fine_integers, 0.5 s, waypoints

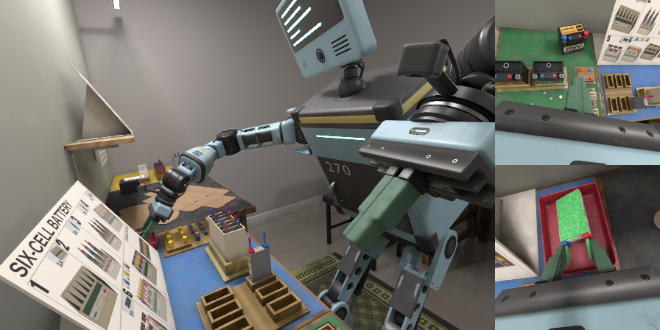R 698 -344 39, 64 3 -76, 5 -100 0, 43. L 495 342 284, 69 -17 -70, -24 -97 0, 0. Base. Camera 675 485 408, -41 -88 -22, -89 44 -10
69824,-34395,3878,-29320,-701,-10700,4259,49522,34189,28351,27918,-3415,11675,0,0,0,0

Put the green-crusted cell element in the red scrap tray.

69636,-34383,2037,-29527,-705,-10186,4012,49540,34193,28356,27917,-3416,11678,48,7,5,1
